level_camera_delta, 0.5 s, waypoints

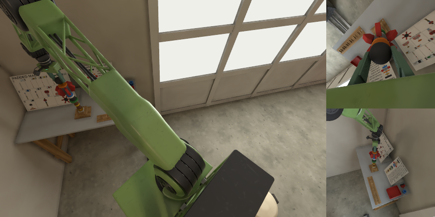R -689 693 749, 0 100 0, -99 0 17, 52. Base. Camera 1066, 0 80 60, 100 0 0

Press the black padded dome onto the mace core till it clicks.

R500511500500500500490 B500500500
